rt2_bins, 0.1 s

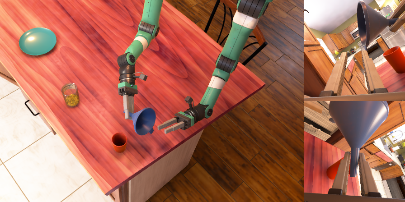R 496 -52 166, 80 52 -28, 54 -45 71, 17. L 471 96 156, 85 -44 30, -26 -83 -49, 30. Base. Camera 1049 264 1355, -48 -19 -86, -47 88 6

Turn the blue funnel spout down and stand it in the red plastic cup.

0 128 127 129 133 131 125 219 126 125 126 129 128 127 158 128 128 128
